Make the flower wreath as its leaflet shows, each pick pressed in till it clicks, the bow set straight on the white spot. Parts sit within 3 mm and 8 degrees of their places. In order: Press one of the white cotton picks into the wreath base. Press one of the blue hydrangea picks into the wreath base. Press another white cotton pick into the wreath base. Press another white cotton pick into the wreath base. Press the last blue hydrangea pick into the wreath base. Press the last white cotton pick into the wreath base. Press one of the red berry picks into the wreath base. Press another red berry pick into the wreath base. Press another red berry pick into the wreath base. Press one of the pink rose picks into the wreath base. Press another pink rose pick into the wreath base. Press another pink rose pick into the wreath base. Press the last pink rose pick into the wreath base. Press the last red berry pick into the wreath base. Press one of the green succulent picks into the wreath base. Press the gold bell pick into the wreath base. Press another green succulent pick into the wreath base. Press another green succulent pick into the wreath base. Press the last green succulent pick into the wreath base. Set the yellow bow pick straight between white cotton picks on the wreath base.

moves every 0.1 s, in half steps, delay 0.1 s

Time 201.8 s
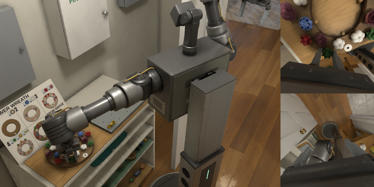C538 R631636563490599496561503420110e571585570 L403783474500600500594500533033e419678428

L500512500
L502512500
L502510500
L500506500
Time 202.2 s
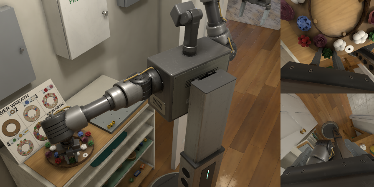C538 R631636563490599496561503420110e571585570 L403786474500600499594500533033e418678429

hold
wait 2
L498502500
hold
hold
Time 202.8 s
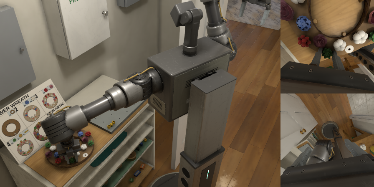C538 R631637563490599496560503420110e571585570 L403786474500600500594500533033e417678429

hold
L500500500
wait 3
L500500500500500500514
L500500500500500500510
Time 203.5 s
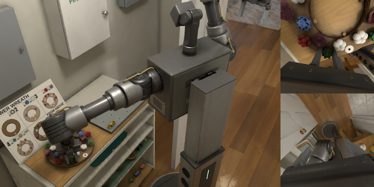C538 R631636563490599496561503420110e571585570 L403786474500600500594500533033e417678429

hold
hold
hold
L500488500
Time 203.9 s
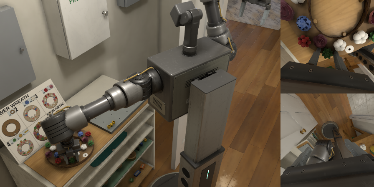C538 R631636563490599496561503420110e571585570 L403786474500600500594500533043e417678429

L502472500
L508454510
L517442524
L533446548500506500500
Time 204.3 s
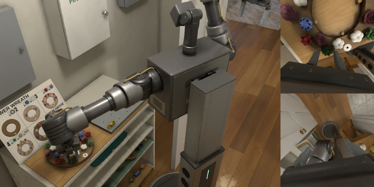C538 R631636563490599496561503420110e571585570 L403781475500600500594500533043e419678427

L550460572500514500481
L561478590500524498500
L564490595498532498500
L564496595498536498500
